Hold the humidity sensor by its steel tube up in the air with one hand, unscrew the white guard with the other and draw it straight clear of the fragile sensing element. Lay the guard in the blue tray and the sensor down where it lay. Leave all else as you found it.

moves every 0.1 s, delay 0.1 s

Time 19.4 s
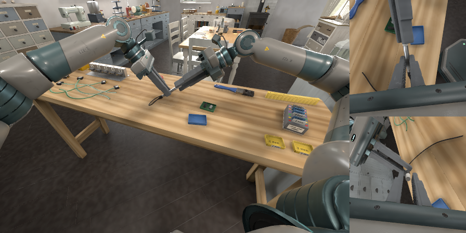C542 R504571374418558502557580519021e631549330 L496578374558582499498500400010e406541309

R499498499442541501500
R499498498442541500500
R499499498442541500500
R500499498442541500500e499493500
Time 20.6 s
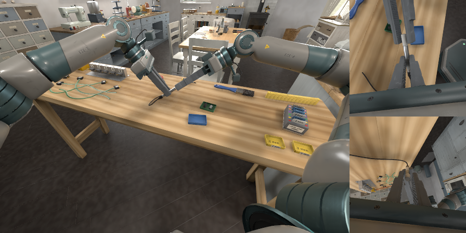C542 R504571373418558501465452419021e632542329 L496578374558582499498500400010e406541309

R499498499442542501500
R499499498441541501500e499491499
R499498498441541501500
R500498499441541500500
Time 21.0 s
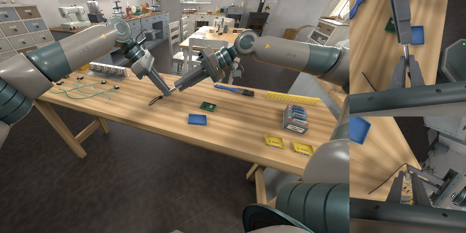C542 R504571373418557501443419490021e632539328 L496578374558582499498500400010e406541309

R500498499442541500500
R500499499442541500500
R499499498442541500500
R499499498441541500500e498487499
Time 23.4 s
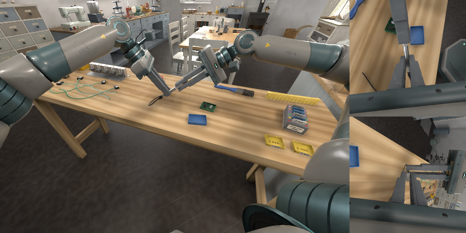C542 R504571373418558502442419492011e632540328 L496578374558582499498500400010e406541309

R500499499559458500500
R500498499559459500500e499506502
R499498499559459500500
R499498499559459500500
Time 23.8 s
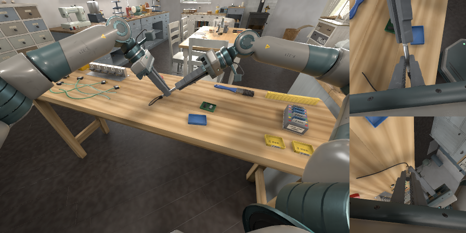C542 R504571374418558502469458415011e632542329 L496578374557582499498500400010e406541309

R500498499559459500500
R500499499559459500500
R500499499559459500500e500505501 L500499498
R500499498559459499500
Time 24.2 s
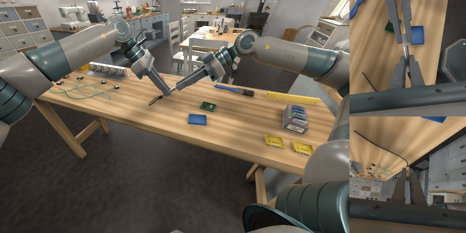C542 R505571374418557502509516402011e632545329 L496578374557582499498500400010e406541309

R499498498559459499500
R499498498559458499500
R499499499558458499500
R500499499558458500500
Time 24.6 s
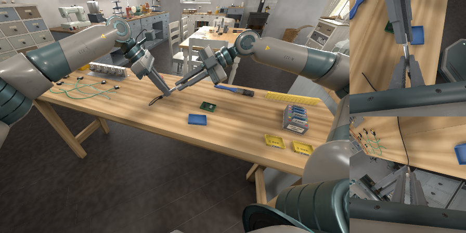C542 R505570374418558502549570448011e632547330 L496578374558582499498500400010e406541309

R500499499559459500500e498505502
R501498498559459500500
R501497498555462499500
R501497499547467499500
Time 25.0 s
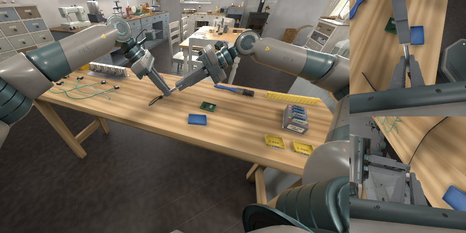C542 R505570373418558502556579527011e632548330 L497578373558582499498500400010e406541308

R501498499534476499500
R501498499519486500500
hold
hold
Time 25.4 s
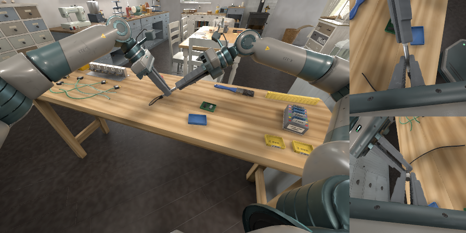C542 R505570374418558501547565559011e631549330 L497578374558582499498500400010e406541309

hold
hold
R499499499500500500500
hold
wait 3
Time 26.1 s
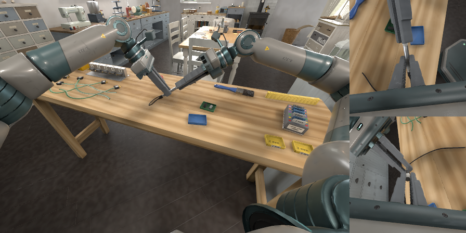C542 R505570374418558501547565560011e631549330 L496578374558582499498500400010e406541309

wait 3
R500499499500500500510
hold
R499499498
R499499498496503500500
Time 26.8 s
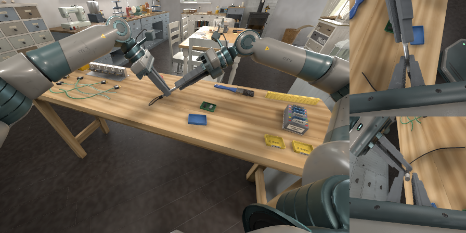C542 R505570374418558501547565560021e631549330 L496578374557582499498500400010e406541309

R499499498489508500500
R499499498476517500500
R499499498462528500500
R499499498450535500500
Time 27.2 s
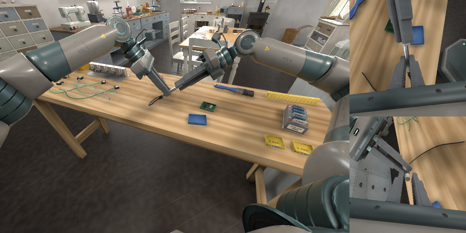C542 R505570374418558502554576535021e631549330 L496578374558582499498500400010e406541308

R500499498444539500500
R500499499442541501500e500493499
R499498499442541500500
R499499499442542500500
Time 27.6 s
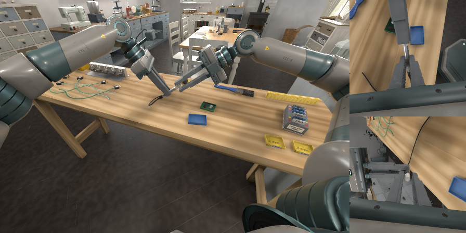C542 R505570374418558501554577466021e632547330 L496578374558582499498500400010e406541309

R499498498442541500500
R500499498442542501500
R500499498442542501500
R500499499441542501500e500493499
